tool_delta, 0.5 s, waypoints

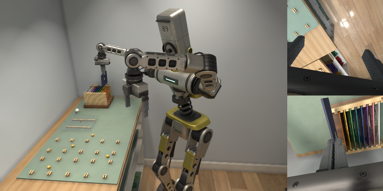R -342 570 1718, 0 100 -7, -99 0 12, 2. L -49 429 821, 0 100 0, 62 0 -78, 110. Base. Camera 860, -2 41 91, 100 4 0

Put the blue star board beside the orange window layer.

R459501530500500500498 L500500500 B500500500
